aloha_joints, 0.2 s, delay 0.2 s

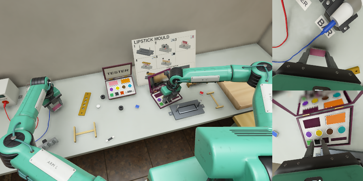R joints 93 33 -104 101 -86 71 -126, 571 -101 31, -3 12 -99, 22 -97 -12, 26. L joints 95 52 -112 58 -79 77 -139, 694 553 26, -1 1 -100, 60 -80 -1, 55. Torso joints 598. Base. Camera 56 218 886, 59 -15 -80, -25 -97 0
[1.652, 0.913, -1.947, 1.019, -1.374, 1.336, -2.419, 0.50, 1.630, 0.580, -1.822, 1.767, -1.494, 1.244, -2.204, 0.24, 0.598, 0.000, 0.000, 0.000]

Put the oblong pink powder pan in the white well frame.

[1.758, 0.919, -1.974, 1.216, -1.385, 1.379, -2.279, 0.46, 1.721, 0.718, -1.831, 1.821, -1.457, 1.302, -2.059, 0.37, 0.597, 0.000, 0.000, 0.000]
